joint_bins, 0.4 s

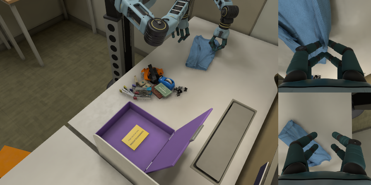R joints 75 30 -87 123 -104 90 120, 331 -32 866, -1 5 -100, -88 47 3, 36, tips 19 -26 131, 19 26 131, -19 26 131, -19 -26 131. L joints 77 18 -91 67 -93 74 46, 548 47 809, -1 -16 -99, 100 -4 -1, 0, tips 19 9 129, 19 -7 128, -19 -5 128, -19 5 128. Torso joints 653. Base. Camera 611 -1036 1563, -31 56 -77, 88 48 0

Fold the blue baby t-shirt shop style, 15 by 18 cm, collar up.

128 128 128 128 128 128 128 82 128 128 128 128 128 128 128 128 128 128 128 128 133 148 121 178 108 122 144 0 128 128 128 128 128 128 128 128 128 128 128 128 128 128 128 128
